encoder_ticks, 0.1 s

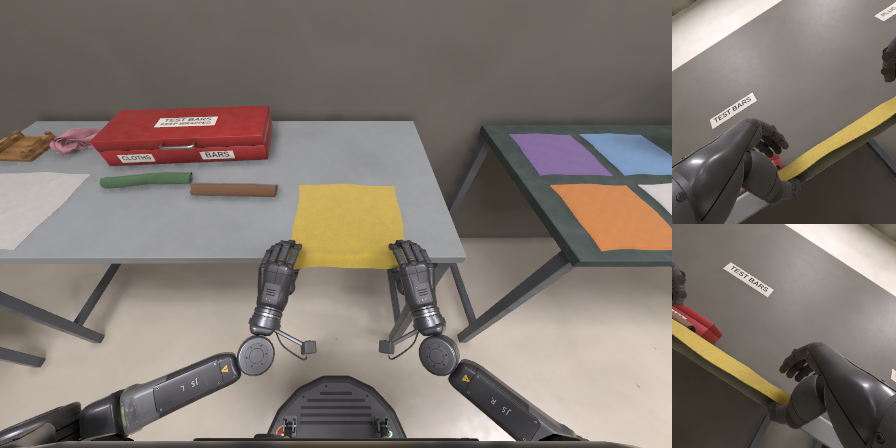R joints -9 36 -38 112 -104 -39 123, 413 -144 867, 89 19 -41, 40 8 91, 47, tips 15 15 124, 21 77 125, 4 77 125, -12 78 122, -27 78 109. L joints 8 39 -63 112 -90 -55 113, 412 98 868, 89 -19 -42, -41 8 -91, 48, tips 15 -15 125, 21 -78 126, 4 -78 126, -12 -78 122, -28 -78 109. Torso joints 310. Base. Head 0 49. Camera 81 0 1397, 64 0 -77, 0 -100 0
1950,2458,1611,3326,870,1608,3448,47,15,15,124,21,77,125,4,77,125,-12,78,122,-27,78,109,2145,2493,1333,3317,1028,1417,3330,48,15,-15,125,21,-78,126,4,-78,126,-12,-78,122,-28,-78,109,310,0,0,2048,2048,2601

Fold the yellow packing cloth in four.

1936,2458,1626,3350,907,1629,3406,35,15,22,124,21,72,125,4,72,125,-12,72,122,-27,73,109,2139,2499,1338,3340,1059,1426,3298,35,15,-23,124,21,-72,126,4,-72,126,-12,-72,122,-28,-72,109,310,0,0,2048,2048,2601
